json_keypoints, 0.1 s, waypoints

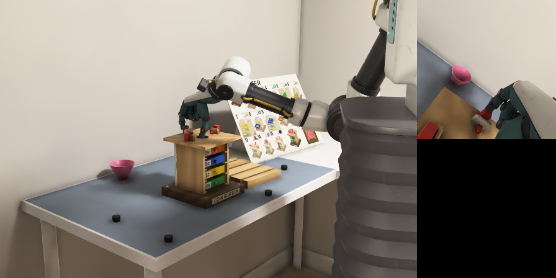R 539 -394 185, 17 -10 -98, 85 -48 20, 38, tips 15 10 124, 15 83 126, 7 44 72, -10 41 63, -22 40 57. Base. Camera 209 998 516, 19 -95 -24, -98 -20 -1
{"arm": {"points": [518.0, -381.3, 302.7, 514.1, -379.7, 179.4, 563.6, -407.5, 191.1], "thumb": [15.5, 10.4, 124.0], "index": [15.3, 82.6, 125.5], "middle": [6.7, 44.0, 72.5], "ring": [-9.9, 41.5, 63.0], "little": [-21.8, 40.0, 57.0]}, "base": [0.0, 0.0, 0.000]}

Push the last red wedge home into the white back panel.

{"arm": {"points": [517.9, -381.4, 325.2, 514.6, -380.2, 202.0, 562.8, -407.1, 213.3], "thumb": [15.4, 11.5, 124.0], "index": [15.0, 82.9, 125.5], "middle": [6.7, 44.1, 72.9], "ring": [-9.9, 41.3, 65.3], "little": [-21.6, 39.7, 58.5]}, "base": [-0.2, 0.2, -0.001]}
